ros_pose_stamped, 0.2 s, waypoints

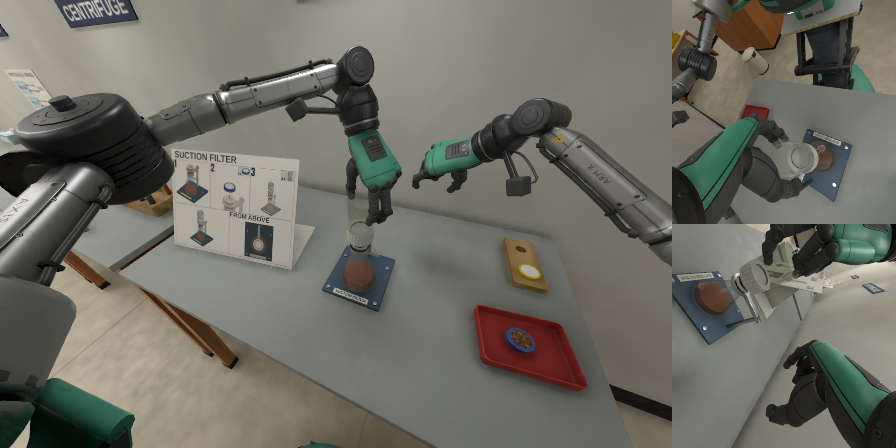R 656 -53 220, 50 1 -87, -2 100 0, 40, tips 15 9 124, 15 84 125, 6 44 74, -10 40 66, -21 39 60. L 513 90 242, 19 15 -97, 66 71 24, 57, tips 16 -11 124, 23 -85 126, 6 -83 126, -10 -43 56, -22 -42 51. Base. Camera 152 25 503, 73 24 -64, 28 -96 -4
right_pose: {position: {x: 0.6564, y: -0.0532, z: 0.2195}, orientation: {x: -0.008, y: 0.966, z: 0.004, w: 0.259}}
right_gripper: {position: 0.0402}
right_thumb: {thumb_x: 0.0151, thumb_y: 0.0089, thumb_z: 0.1244}
right_index: {index_x: 0.0147, index_y: 0.0845, index_z: 0.1251}
right_middle: {middle_x: 0.0061, middle_y: 0.0436, middle_z: 0.0742}
right_ring: {ring_x: -0.0098, ring_y: 0.0399, ring_z: 0.0660}
right_little: {little_x: -0.0211, little_y: 0.0388, little_z: 0.0599}
left_pose: {position: {x: 0.5130, y: 0.0903, z: 0.2419}, orientation: {x: 0.366, y: 0.922, z: 0.108, w: 0.062}}
left_gripper: {position: 0.0574}
left_thumb: {thumb_x: 0.0163, thumb_y: -0.0113, thumb_z: 0.1243}
left_index: {index_x: 0.0234, index_y: -0.0845, index_z: 0.1255}
left_middle: {middle_x: 0.0057, middle_y: -0.0828, middle_z: 0.1260}
left_ring: {ring_x: -0.0100, ring_y: -0.0431, ring_z: 0.0557}
left_little: {little_x: -0.0220, little_y: -0.0422, little_z: 0.0506}
base: {forward: 0.0000, left: 0.0000, turn_left: 0.000}

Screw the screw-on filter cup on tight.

right_pose: {position: {x: 0.6562, y: -0.0530, z: 0.2198}, orientation: {x: -0.008, y: 0.966, z: 0.004, w: 0.260}}
right_gripper: {position: 0.0404}
right_index: {index_x: 0.0148, index_y: 0.0851, index_z: 0.1250}
right_middle: {middle_x: 0.0062, middle_y: 0.0436, middle_z: 0.0736}
right_ring: {ring_x: -0.0098, ring_y: 0.0399, ring_z: 0.0659}
right_little: {little_x: -0.0209, little_y: 0.0387, little_z: 0.0600}
left_pose: {position: {x: 0.5121, y: 0.0910, z: 0.2595}, orientation: {x: 0.367, y: 0.922, z: 0.109, w: 0.059}}
left_gripper: {position: 0.0658}
left_thumb: {thumb_x: 0.0163, thumb_y: -0.0043, thumb_z: 0.1243}
left_index: {index_x: 0.0234, index_y: -0.0905, index_z: 0.1255}
left_middle: {middle_x: 0.0057, middle_y: -0.0888, middle_z: 0.1250}
left_ring: {ring_x: -0.0100, ring_y: -0.0421, ring_z: 0.0577}
left_little: {little_x: -0.0213, little_y: -0.0414, little_z: 0.0514}
base: {forward: 0.0001, left: 0.0001, turn_left: 0.000}
